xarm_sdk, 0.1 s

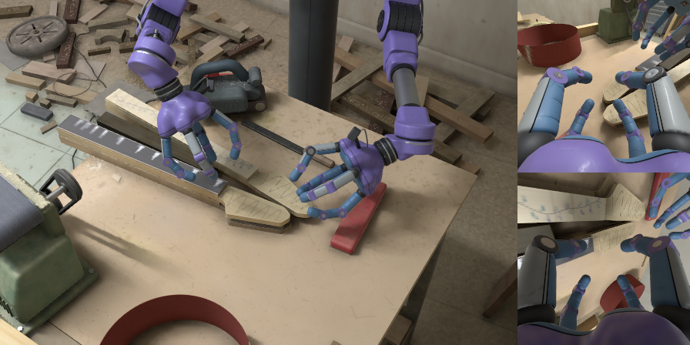R 660 -342 133, 41 39 -83, 90 0 44, 89, tips 0 -54 179, 54 0 178, 0 54 178, -54 0 178. L 759 -139 118, 23 -92 -31, -63 -39 68, 65, tips 0 43 179, 42 0 179, 0 -42 179, -42 0 179. Camera 1640 -306 1185, -67 5 -74, 10 99 -2
right.set_servo_cartesian([659.8, -341.9, 132.9, 151.8, -20.2, 100.8])
right.set_gripper_position(386)
right.move_thumb(0.0, -54.2, 178.7)
right.move_index(54.2, 0.0, 178.3)
right.move_middle(0.0, 54.2, 178.4)
right.move_ring(-54.2, 0.0, 178.4)
left.set_servo_cartesian([759.4, -139.4, 117.9, 114.8, -41.9, -2.9])
left.set_gripper_position(284)
left.move_thumb(0.0, 42.8, 179.0)
left.move_index(42.2, 0.0, 179.0)
left.move_middle(0.0, -42.1, 179.0)
left.move_ring(-42.2, 0.0, 179.0)

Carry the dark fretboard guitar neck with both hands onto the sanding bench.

right.set_servo_cartesian([660.1, -335.9, 129.9, 154.7, -23.1, 102.2])
right.set_gripper_position(387)
right.move_thumb(0.0, -54.6, 178.5)
right.move_index(54.5, 0.0, 178.4)
right.move_middle(0.0, 54.5, 178.5)
right.move_ring(-54.5, 0.0, 178.5)
left.set_servo_cartesian([759.4, -139.3, 118.5, 114.9, -41.9, -3.0])
left.set_gripper_position(286)
left.move_thumb(0.0, 42.3, 179.1)
left.move_index(43.3, 0.0, 178.9)
left.move_middle(0.0, -43.3, 178.9)
left.move_ring(-43.2, 0.0, 178.9)
